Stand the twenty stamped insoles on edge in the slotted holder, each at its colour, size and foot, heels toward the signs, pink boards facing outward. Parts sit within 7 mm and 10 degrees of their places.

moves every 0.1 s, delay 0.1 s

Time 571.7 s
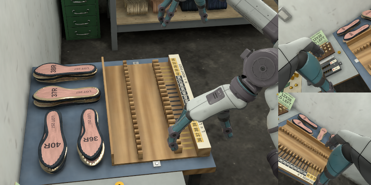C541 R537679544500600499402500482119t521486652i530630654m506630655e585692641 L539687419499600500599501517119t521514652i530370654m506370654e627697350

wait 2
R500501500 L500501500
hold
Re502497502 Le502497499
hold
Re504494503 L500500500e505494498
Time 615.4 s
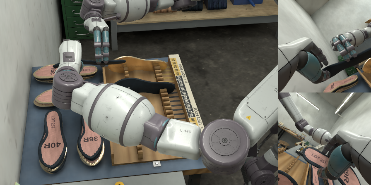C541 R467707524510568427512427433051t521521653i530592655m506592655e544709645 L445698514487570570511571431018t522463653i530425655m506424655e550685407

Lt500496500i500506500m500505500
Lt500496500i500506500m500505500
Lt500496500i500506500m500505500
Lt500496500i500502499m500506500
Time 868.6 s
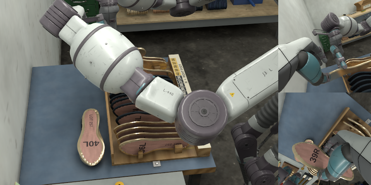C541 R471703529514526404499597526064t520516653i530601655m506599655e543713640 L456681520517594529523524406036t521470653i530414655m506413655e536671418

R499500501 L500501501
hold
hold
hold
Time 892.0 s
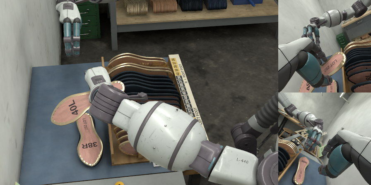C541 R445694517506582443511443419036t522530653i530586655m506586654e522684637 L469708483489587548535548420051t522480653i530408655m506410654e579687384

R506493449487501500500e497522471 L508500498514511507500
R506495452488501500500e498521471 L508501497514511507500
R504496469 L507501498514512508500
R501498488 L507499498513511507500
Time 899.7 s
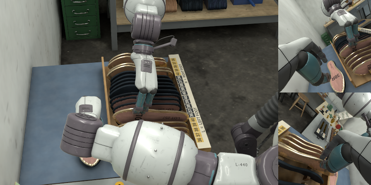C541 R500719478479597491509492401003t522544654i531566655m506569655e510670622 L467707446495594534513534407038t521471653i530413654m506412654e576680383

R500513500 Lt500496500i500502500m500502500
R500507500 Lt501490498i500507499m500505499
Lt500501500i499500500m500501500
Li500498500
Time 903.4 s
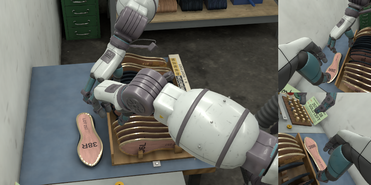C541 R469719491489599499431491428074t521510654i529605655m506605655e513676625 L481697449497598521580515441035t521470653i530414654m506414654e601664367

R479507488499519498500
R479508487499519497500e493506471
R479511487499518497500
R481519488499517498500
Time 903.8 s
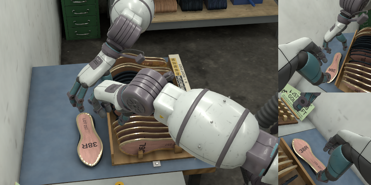C541 R461722486493600499414494449074t521511654i529605655m506605655e511680614 L481697449497598521580515441035t521470653i530414654m506414654e601664367

R485530490500514499500
R491536494500508500500e503517485
R497536498e505515494
R500524501
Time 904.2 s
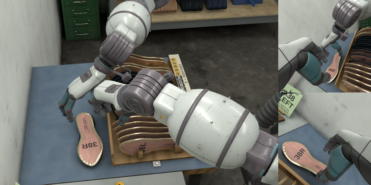C541 R454732482496600500406496467074t521511654i529605655m506605655e511685604 L481697449497598521580515441035t521470653i530414654m506414654e601664367

R501509500
hold
hold
hold
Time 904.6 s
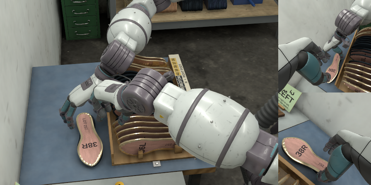C541 R454738482496600499406496467074t521511654i529605655m506605655e512688604 L481697449497598521580515441035t521470653i530414654m506414654e601664367

hold
R500512500t500502500i500497500m500496500
R500523500500501500500t500504500i500496500m500495500
R501525500i500496500m500495500
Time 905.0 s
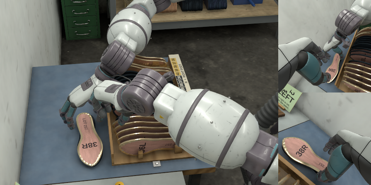C541 R454740482495600499406496467073t521511654i529605655m506604655e512689604 L481697449497598521580515441035t521470653i530414654m506414654e601664367

R499514500t500503500i500495500m500495500
R500507500t500503500i501495500m500495500
Rt500503500i501495500m500495500
Rt500503500i500495500m500495500
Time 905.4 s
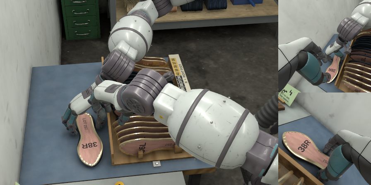C541 R454747482496600500405496468063t521515654i530598655m506597655e514692604 L481697449497598521580515441035t521470653i530414654m506414654e601664367

Rt500504500i500495500m500495500
Rt500504500i500494500m500495500
Rt500505500i500494500m500495500
Rt500500499i500499500m500498500
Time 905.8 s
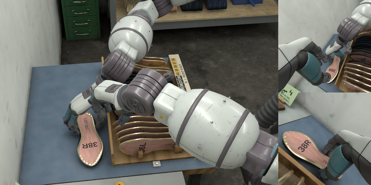C541 R454747482496600500405496468054t521518654i530593655m506591655e514693604 L481697449497598521580515441035t521470653i530414654m506414654e601664367

Rt501509499i500495499m500498499
Rt501518498i500490498m500496499
R500498500t502524496i500486497m500494498
R500487500e496491501
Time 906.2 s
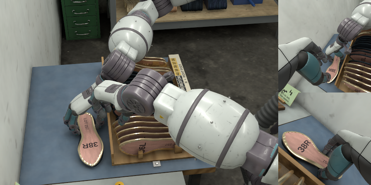C541 R454747482496600500405496468051t521519653i530591655m506590655e514693604 L481697449497598521580515441035t521470653i530414654m506414654e601664367

R499474499t502523496i499485497m500491498e493485501
R499459499i499484497e491480501
R501453501e491480502
R501450504497502498500e493481507
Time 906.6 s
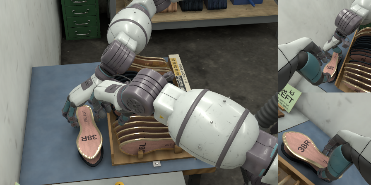C541 R454735482495600499405495468050t521520653i529590655m506590655e512688604 L481697449497598521580515441035t521470653i530414654m506414654e602664367

R504456508494505496500e497487511
R506468513490509494500e503496517
R507479516487511493500
R508489518486512492500
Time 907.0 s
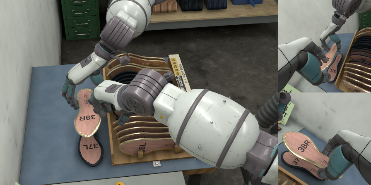C541 R456719485501599489403498477050t521520653i529590655m506589655e510682609 L481697449497598521580515441035t521470653i530414654m506414654e602663367

R508492518486512492500
R508493518487512492500
R508493517487511492500
R509494517486511492500
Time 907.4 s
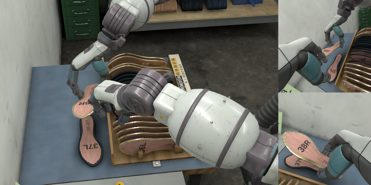C541 R460715492509595469400507493050t521520653i529590655m506589655e516687618 L481697449497598521580515441035t521470653i530414654m506414654e602663367

R509494518486512492500
R510494517487512491500e515511522
R509494517487512490500
R509495518488512490500
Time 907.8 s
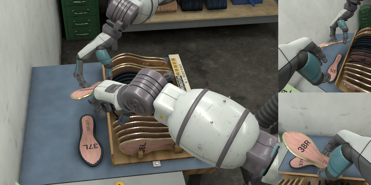C541 R463712499513585450402519508050t521520653i529590655m506589655e522693628 L481697449497598521580515441035t521470653i530414654m506414654e602664367

R509496518489511490500
R510496518489511489500
R510495518489511488500 L499499503500501500500
R510496518490511487500 L496496520500506501500
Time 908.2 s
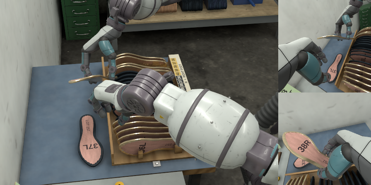C541 R467710505516574434409536519050t521520653i529590655m506589655e529698636 L481697449497598521580515441035t521470653i530414654m506414654e602664367

R510496518491511486500t501523496 L491492540499510503500e470508513
R509497518492510485500 L489490551499513504500e461510518
R508497518492509485500 L488489552499513504500e460510520
R510499517493509484500 L489490552500513504500e460512522
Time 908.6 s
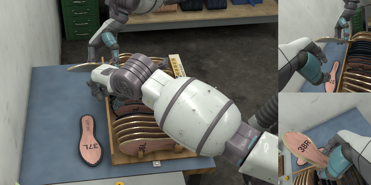C541 R471707513518561423422557526050t521520653i529590655m506590655e534700642 L477694464495598520569518430035t521470653i530414654m506414654e591666371

R510497517493509484500 L489489551500513504500e459510525
R510497517494508483500 L489488550500513504500e460508527
R510498517494507483500 L489489551500513504500e461507528
R509498517495507482500 L489489551500513504500e461505530
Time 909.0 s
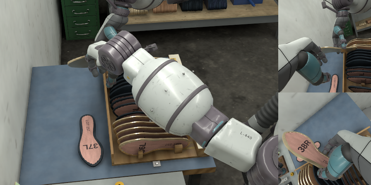C541 R475706519521549415442576529050t521520653i529590655m506590655e539702647 L472689485494598521554521419035t521470653i530414654m506414654e574671381

R509499517495507482500 L489491551500513504500e461505532
R509497517495507483500 L489488550500513505500e462502534
R511499517495506483500 L490490550500513504500e463502535
R510498517495507483500e511499512 L489488551500513504500e464499537
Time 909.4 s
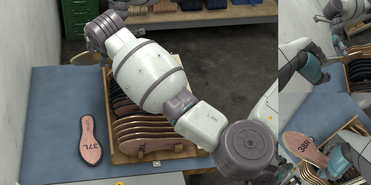C541 R479705526523537410466590528050t521520653i529590655m506590655e543702651 L467685506492597521536523410035t521470653i530414654m506414654e557672394

R509499516495506483500e511499512 L490490548500512504500
R505498510496504489500 L493493531500508503500
L498498511
hold
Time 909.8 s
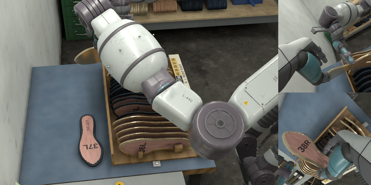C541 R482704532522527406486596525050t521520653i529590655m506590655e547702655 L463682523491597522522523405035t521470653i530414654m506414654e544672407

hold
hold
hold
R500500502 L499501502
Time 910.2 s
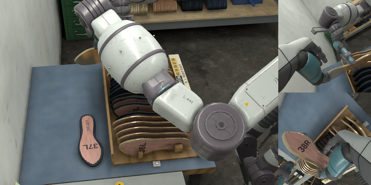C541 R482704531522528407486596525050t521520653i529590655m506590655e547702655 L463681521491597522522524406035t521470653i530414654m506414654e544672407

R500500502
hold
hold
hold
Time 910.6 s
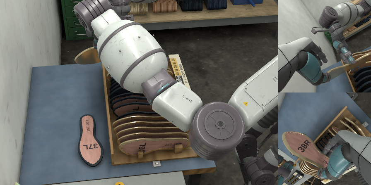C541 R482704532522528407486596525050t521520653i529590655m506590655e547702656 L463682522491597522522524405035t521470653i530414654m506414654e544672407

hold
L500510504t500496500i500502500m500503500
L500519507501499501500t500495500i500503500m500505500
L500521507t500495500i500503500
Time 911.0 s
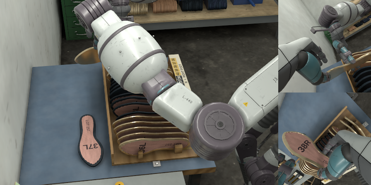C541 R482704532522528407486596525050t521520653i529590655m506590655e547702656 L463684523491597522522524406032t521468653i530415654m506416654e544672408

L499516504t500496500i500503500m500505500
L499512503t500496500i500503500m500505500
Rt500523496m500491497 L499512503t500496500i500503500m500505500
L500507502t500496500i500504500m500505500
